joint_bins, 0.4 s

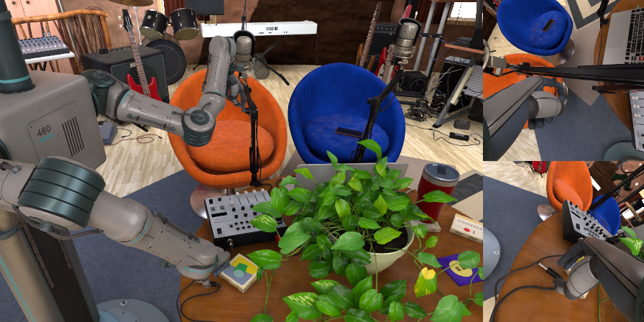R joints 101 6 31 88 23 -20 -108, 448 49 39, 3 0 -100, -11 99 0, 27, tips 15 27 122, 24 68 123, 6 69 123, -8 31 79, -18 32 70. L joints 69 6 -111 104 -115 133 101, 324 583 305, -14 -37 -92, -32 -86 40, 0, tips 32 -78 95, 29 -112 115, 6 -29 74, -8 -26 69, -19 -29 64. Torso joints 718. Camera 718 -512 797, -26 81 -53, 95 31 0

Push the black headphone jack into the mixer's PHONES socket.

128 128 128 128 128 128 128 73 128 128 128 128 128 128 128 128 128 128 128 128 128 128 128 136 118 140 160 119 124 95 0 128 128 128 128 129 128 128 128 128 128 128 128 128 128 128 128
